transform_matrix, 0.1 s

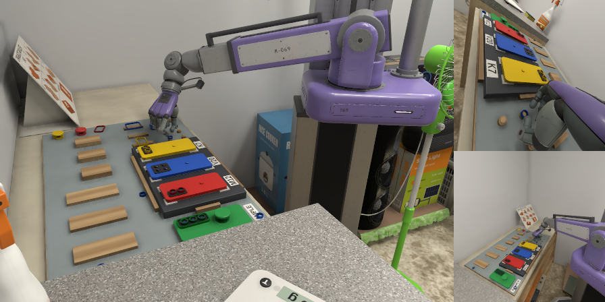R 24 -543 29, 0 0 -100, 97 -26 0, 5, tips 18 30 104, 18 65 105, 7 36 86, -8 31 78, -18 32 70. Base. Camera 1094 -257 526, -89 -8 -45, -9 100 0
matrix: 0.261 0.965 0.001 0.024 0.965 -0.261 -0.004 -0.543 -0.003 0.001 -1.000 0.029; gripper: 0.005; thumb: 0.018 0.030 0.104; index: 0.018 0.065 0.105; middle: 0.007 0.036 0.086; ring: -0.008 0.031 0.078; little: -0.018 0.032 0.070
base: 0.000 0.000 0.000

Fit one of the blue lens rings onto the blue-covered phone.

matrix: 0.261 0.965 0.000 0.025 0.965 -0.261 -0.003 -0.542 -0.003 0.001 -1.000 0.026; ring: -0.008 0.031 0.077
base: 0.000 0.000 0.001
